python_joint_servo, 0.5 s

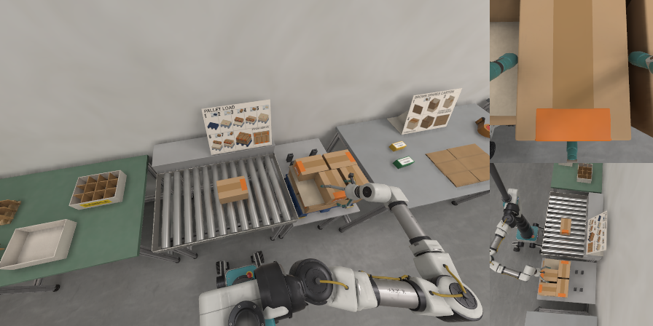R joints 94 113 -103 100 -86 54 -75, 386 -622 105, 44 -1 -90, -46 -86 -22, 147, tips 0 -79 200, 72 43 200, -66 39 200. Torso joints 349. Base. Head -12 57. Camera 75 -27 1066, 53 -11 -84, -21 -98 -1
arm.servo_j([1.640, 1.974, -1.790, 1.742, -1.508, 0.941, -1.310])
arm.gripper.move(0.147)
arm.move_thumb(0.000, -0.079, 0.200)
arm.move_index(0.072, 0.043, 0.200)
arm.move_middle(-0.066, 0.039, 0.200)
torso.move(0.349)
base.move(0.000, 0.000, 0.000)
head.move(-0.209, 0.993)

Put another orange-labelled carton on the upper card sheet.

arm.servo_j([1.600, 1.978, -1.716, 1.844, -1.699, 0.959, -1.169])
arm.gripper.move(0.148)
arm.move_thumb(0.000, -0.080, 0.200)
arm.move_index(0.071, 0.041, 0.200)
arm.move_middle(-0.069, 0.039, 0.200)
